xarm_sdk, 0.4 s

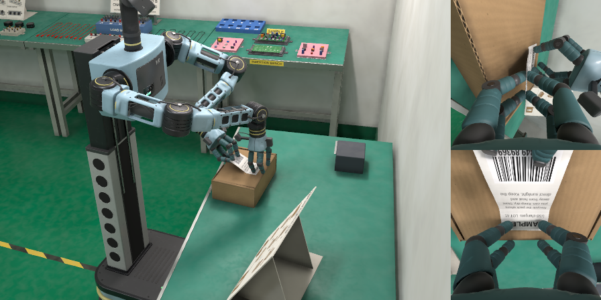R 546 -2 99, 10 0 -100, 0 100 0, 38, tips 18 -28 131, 19 27 130, -19 28 131, -19 -27 131. L 440 -6 117, 84 -21 -50, 51 2 86, 0, tips 19 6 129, 19 -4 129, -19 -5 130, -19 5 129. Base. Camera 1079 -1560 1193, -34 78 -53, 92 38 -2
right.set_servo_cartesian([546.0, -1.9, 99.4, -180.0, 5.6, 179.8])
right.set_gripper_position(290)
right.move_thumb(18.4, -27.6, 130.6)
right.move_index(18.6, 26.7, 130.4)
right.move_middle(-18.6, 27.5, 131.0)
right.move_ring(-18.6, -27.3, 130.8)
left.set_servo_cartesian([440.4, -6.1, 117.0, 120.1, 7.2, 80.1])
left.set_gripper_position(0)
left.move_thumb(18.5, 6.1, 129.2)
left.move_index(18.6, -3.6, 128.9)
left.move_middle(-18.6, -4.9, 129.7)
left.move_ring(-18.6, 4.7, 129.3)
base.move(0.0, 0.0, 0.0)

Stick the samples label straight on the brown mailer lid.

right.set_servo_cartesian([545.9, -2.1, 93.1, -179.9, 5.8, 179.7])
right.set_gripper_position(130)
right.move_thumb(18.4, -19.0, 129.1)
right.move_index(18.6, 14.1, 127.8)
right.move_middle(-18.6, 13.8, 128.2)
right.move_ring(-18.6, -13.9, 127.9)
left.set_servo_cartesian([440.2, -6.2, 117.3, 120.1, 7.2, 80.2])
left.move_thumb(18.5, 7.7, 129.3)
left.move_index(18.6, -4.6, 129.5)
left.move_middle(-18.6, -6.4, 129.7)
left.move_ring(-18.6, 5.3, 129.4)
